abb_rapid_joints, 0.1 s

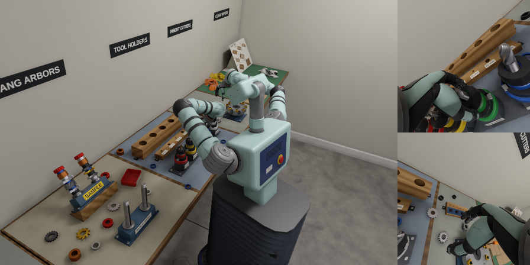R joints 72 85 -39 107 101 -105 93, 554 -363 235, 0 0 -100, 93 -36 0, 58, tips 13 4 104, 20 74 106, 5 74 105. L joints 123 18 -95 94 115 -110 166, 470 -76 130, 0 0 -100, -88 -48 0, 53, tips 13 -6 105, 20 -72 105, 6 -72 106. Torso joints 183. Base. Camera -407 944 1002, 55 -64 -55, -73 -68 6
T_ROB_R: MoveAbsJ [72.4,84.9,-39.1,107.3,100.7,-105.3,93.1], vmax, fine, tool0;
T_ROB_R: g_MoveTo 57.9;
T_ROB_R: Set_thumb [12.6,3.7,104.4];
T_ROB_R: Set_index [19.7,74.1,105.5];
T_ROB_R: Set_middle [5.1,74.2,105.0];
T_ROB_L: MoveAbsJ [122.9,17.7,-94.9,93.8,115.2,-109.7,165.6], vmax, fine, tool0;
T_ROB_L: g_MoveTo 53.5;
T_ROB_L: Set_thumb [12.9,-6.0,104.5];
T_ROB_L: Set_index [19.9,-72.0,105.3];
T_ROB_L: Set_middle [5.6,-72.3,105.5];
Set_torso [182.7];
Set_base [0.0,0.0,0.0];

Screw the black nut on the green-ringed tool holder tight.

T_ROB_R: MoveAbsJ [72.3,85.0,-39.1,107.3,100.7,-105.3,93.1], vmax, fine, tool0;
T_ROB_R: g_MoveTo 57.8;
T_ROB_R: Set_thumb [12.0,3.9,104.2];
T_ROB_R: Set_index [19.7,74.4,105.5];
T_ROB_R: Set_middle [5.1,73.8,105.7];
T_ROB_L: MoveAbsJ [122.8,17.8,-94.8,93.9,115.1,-109.7,165.3], vmax, fine, tool0;
T_ROB_L: g_MoveTo 51.9;
T_ROB_L: Set_thumb [12.9,-8.6,104.5];
T_ROB_L: Set_index [19.9,-69.6,105.3];
T_ROB_L: Set_middle [5.7,-69.8,105.5];
Set_base [0.0,-0.2,0.0];
